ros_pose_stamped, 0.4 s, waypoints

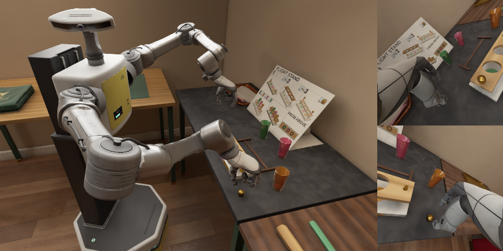R 667 -227 66, 0 0 -100, 100 -2 0, 25, tips 14 22 134, 17 79 135, 7 47 80, -11 44 71. L 582 217 143, 0 0 -100, -100 0 0, 26, tips 14 -21 134, 17 -80 135, 7 -47 80, -11 -43 71. Base. Camera 573 -823 670, -15 83 -54, 98 17 0
right_pose: {position: {x: 0.6671, y: -0.2268, z: 0.0663}, orientation: {x: 0.715, y: 0.699, z: 0.000, w: 0.002}}
right_gripper: {position: 0.0248}
right_thumb: {thumb_x: 0.0139, thumb_y: 0.0220, thumb_z: 0.1343}
right_index: {index_x: 0.0165, index_y: 0.0792, index_z: 0.1352}
right_middle: {middle_x: 0.0071, middle_y: 0.0468, middle_z: 0.0805}
right_ring: {ring_x: -0.0107, ring_y: 0.0437, ring_z: 0.0714}
left_pose: {position: {x: 0.5818, y: 0.2174, z: 0.1428}, orientation: {x: -0.706, y: 0.708, z: 0.000, w: 0.001}}
left_gripper: {position: 0.0259}
left_thumb: {thumb_x: 0.0138, thumb_y: -0.0212, thumb_z: 0.1339}
left_index: {index_x: 0.0166, index_y: -0.0795, index_z: 0.1351}
left_middle: {middle_x: 0.0070, middle_y: -0.0471, middle_z: 0.0796}
left_ring: {ring_x: -0.0107, ring_y: -0.0430, ring_z: 0.0711}
base: {forward: 0.0000, left: 0.0000, turn_left: 0.000}

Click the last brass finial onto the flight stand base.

right_pose: {position: {x: 0.6671, y: -0.2271, z: 0.0564}, orientation: {x: 0.715, y: 0.699, z: 0.000, w: 0.001}}
right_gripper: {position: 0.0250}
right_thumb: {thumb_x: 0.0142, thumb_y: 0.0220, thumb_z: 0.1343}
right_middle: {middle_x: 0.0071, middle_y: 0.0467, middle_z: 0.0805}
right_ring: {ring_x: -0.0106, ring_y: 0.0437, ring_z: 0.0715}
left_pose: {position: {x: 0.5818, y: 0.2174, z: 0.1429}, orientation: {x: -0.706, y: 0.708, z: 0.000, w: 0.001}}
left_thumb: {thumb_x: 0.0136, thumb_y: -0.0208, thumb_z: 0.1339}
left_index: {index_x: 0.0166, index_y: -0.0790, index_z: 0.1350}
left_middle: {middle_x: 0.0070, middle_y: -0.0472, middle_z: 0.0798}
left_ring: {ring_x: -0.0107, ring_y: -0.0430, ring_z: 0.0712}
base: {forward: -0.0001, left: -0.0001, turn_left: 0.000}
